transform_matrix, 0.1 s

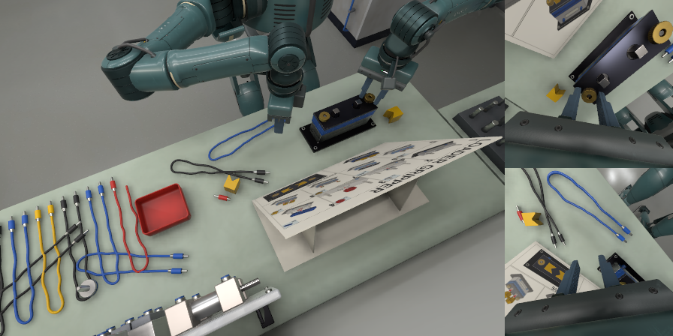R 385 -196 147, 1 0 -100, -83 56 0, 35. L 394 68 112, 0 -1 -100, -84 -54 0, 30. Base. Camera 693 -380 667, -39 13 -91, 40 92 -4
right matrix: -0.558 -0.830 0.007 0.385 -0.830 0.558 0.002 -0.196 -0.005 -0.004 -1.000 0.147; gripper: 0.035
left matrix: 0.541 -0.841 -0.001 0.394 -0.841 -0.541 -0.006 0.068 0.004 0.004 -1.000 0.112; gripper: 0.030
base: 0.000 0.000 0.000

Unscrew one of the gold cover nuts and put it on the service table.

right matrix: -0.558 -0.830 0.007 0.385 -0.830 0.558 0.002 -0.196 -0.005 -0.005 -1.000 0.147
left matrix: 0.062 -0.998 -0.001 0.393 -0.998 -0.062 -0.001 0.068 0.001 0.001 -1.000 0.112
